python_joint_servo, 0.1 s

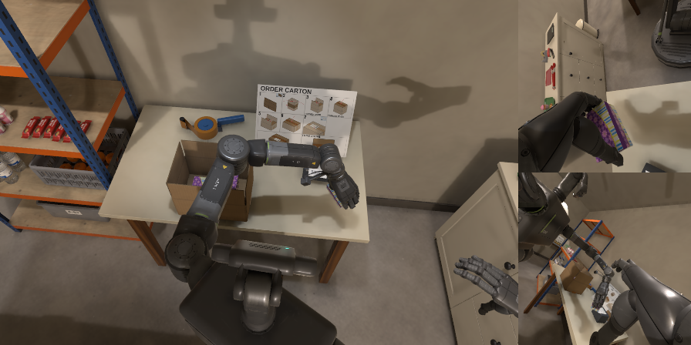R joints 44 73 -32 77 -22 95 99, 380 -362 1171, 0 71 -71, 0 71 71, 96, tips 15 -36 106, 21 130 107, 4 131 108, -12 131 105, -30 124 85. L joints 89 24 -99 76 -80 56 109, 560 59 989, 44 16 -88, 32 89 32, 94, tips 15 9 124, 21 -102 125, 4 -100 125, -12 -100 122, -28 -96 106. Torso joints 375. Base. Camera -130 -96 2047, 46 34 -82, 60 -80 0
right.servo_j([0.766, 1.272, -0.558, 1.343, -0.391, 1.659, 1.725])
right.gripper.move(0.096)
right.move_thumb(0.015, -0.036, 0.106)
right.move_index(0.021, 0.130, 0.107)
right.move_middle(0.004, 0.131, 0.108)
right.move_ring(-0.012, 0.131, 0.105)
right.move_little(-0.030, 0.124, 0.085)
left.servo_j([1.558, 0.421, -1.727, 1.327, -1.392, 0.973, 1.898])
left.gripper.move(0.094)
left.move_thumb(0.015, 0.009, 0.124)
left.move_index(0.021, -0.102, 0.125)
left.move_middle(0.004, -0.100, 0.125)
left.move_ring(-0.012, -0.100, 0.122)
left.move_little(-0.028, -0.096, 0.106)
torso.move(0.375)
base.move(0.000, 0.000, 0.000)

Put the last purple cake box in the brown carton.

right.move_thumb(0.016, -0.036, 0.106)
right.move_index(0.021, 0.131, 0.107)
right.move_middle(0.004, 0.131, 0.109)
right.move_little(-0.030, 0.126, 0.084)
left.servo_j([1.658, 0.431, -1.716, 1.409, -1.421, 1.076, 1.667])
left.gripper.move(0.079)
left.move_thumb(0.014, -0.008, 0.127)
left.move_index(0.021, -0.093, 0.127)
left.move_middle(0.004, -0.096, 0.125)
left.move_ring(-0.012, -0.098, 0.122)
left.move_little(-0.028, -0.096, 0.107)
